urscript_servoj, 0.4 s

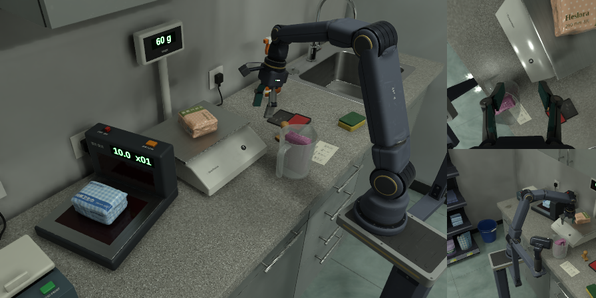R joints -9 17 -16 93 17 69 95, 533 22 1135, 6 20 -98, 96 -29 0, 64. Camera -162 740 1716, 62 -51 -59, -63 -78 0
servoj([-0.1632, 0.3020, -0.2746, 1.6177, 0.3042, 1.2056, 1.6591])
rq_move(85)

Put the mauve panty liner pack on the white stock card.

servoj([-0.1505, 0.0551, -0.3700, 1.9734, 0.3443, 0.9513, 2.0237])
